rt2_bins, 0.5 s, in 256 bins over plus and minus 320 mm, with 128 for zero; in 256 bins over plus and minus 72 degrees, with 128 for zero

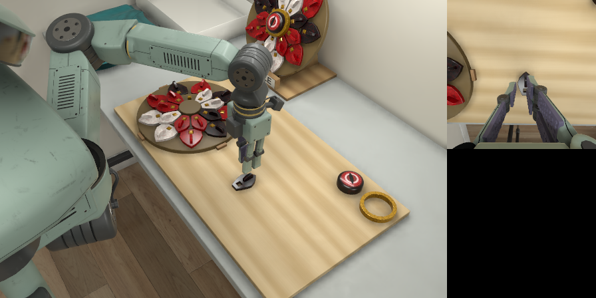R 601 -31 77, 0 1 -100, -17 -99 -1, 19. Base. Camera 95 -487 787, 49 51 -71, 71 -70 -2

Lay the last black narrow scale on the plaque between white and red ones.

0 128 126 125 128 128 128 214 128 128 128
